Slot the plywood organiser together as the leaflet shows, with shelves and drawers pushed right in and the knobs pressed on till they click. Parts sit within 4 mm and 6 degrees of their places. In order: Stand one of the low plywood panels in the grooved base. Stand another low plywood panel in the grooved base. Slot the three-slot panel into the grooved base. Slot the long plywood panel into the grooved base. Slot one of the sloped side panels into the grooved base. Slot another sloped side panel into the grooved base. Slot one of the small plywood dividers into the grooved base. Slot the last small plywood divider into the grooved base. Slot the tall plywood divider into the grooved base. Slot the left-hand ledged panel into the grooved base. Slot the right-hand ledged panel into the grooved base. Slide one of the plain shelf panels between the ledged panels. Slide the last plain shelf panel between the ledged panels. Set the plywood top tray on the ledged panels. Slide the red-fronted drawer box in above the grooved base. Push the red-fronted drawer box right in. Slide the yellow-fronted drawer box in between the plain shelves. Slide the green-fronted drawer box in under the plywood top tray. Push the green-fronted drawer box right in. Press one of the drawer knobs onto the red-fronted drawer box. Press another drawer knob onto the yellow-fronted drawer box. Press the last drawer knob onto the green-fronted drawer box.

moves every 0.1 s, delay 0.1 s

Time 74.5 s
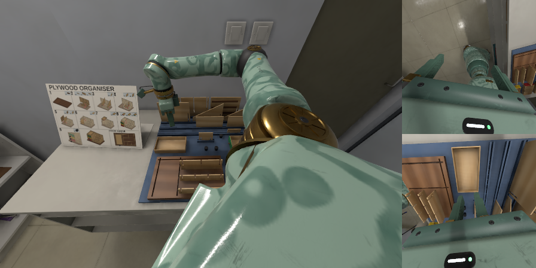C546 R466596361505600499479502598024e536535361 L398547221500600500548500588110e407500150 E438546

hold
hold
hold
hold
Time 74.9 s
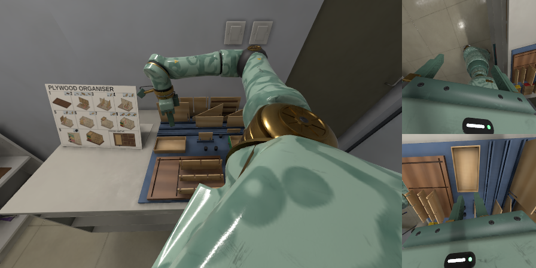C546 R466596361505600499479502598024e536535360 L398547221499600500548500588110e407499150 E438546

R501499508
R501498518500501500500
R502497531499502499500
R503495542498503499500
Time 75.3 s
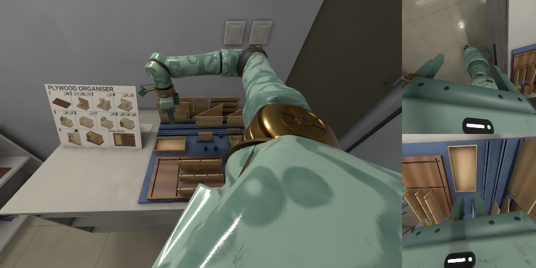C546 R466596363505600499479502598024e536535360 L397547221499600500548500588110e406500150 E438546

R503493548498503499500
R504492550499503499500
R505492550500504500500
R507492550501504501500
